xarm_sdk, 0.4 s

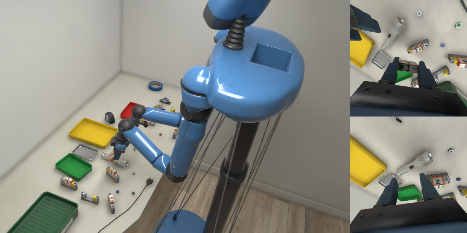R 499 -35 947, 31 16 -94, -85 49 -19, 52. L 467 98 984, 26 -8 -96, -49 85 -20, 45. Base. Camera -113 1141 2158, 22 -77 -60, -93 -36 12
right.set_servo_cartesian([499.2, -35.2, 946.6, -168.3, 16.7, -116.3])
right.set_gripper_position(472)
left.set_servo_cartesian([466.7, 97.6, 984.2, -168.0, 10.6, -148.0])
left.set_gripper_position(406)
base.move(0.0, 0.0, 0.0)

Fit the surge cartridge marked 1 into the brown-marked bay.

right.set_servo_cartesian([499.1, -33.1, 946.8, -168.2, 16.6, -116.2])
left.set_servo_cartesian([466.5, 99.6, 984.3, -167.8, 10.6, -147.9])
left.set_gripper_position(316)
base.move(-8.3, -34.2, -3.1)
